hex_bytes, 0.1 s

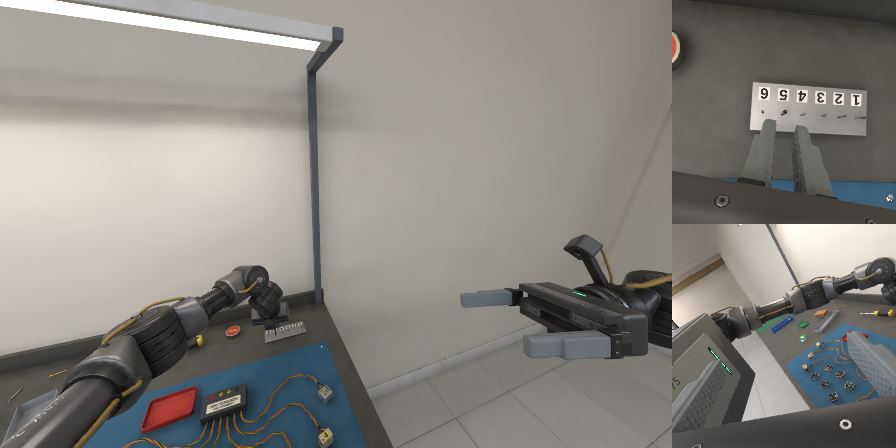R 208 209 235, -100 7 -1, 1 28 96, 110. L -219 590 631, -9 89 45, 98 0 19, 16. Base. Camera 669, 0 32 95, 100 0 0

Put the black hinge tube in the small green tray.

80080080080080080000081080083B800800800DA4800800800
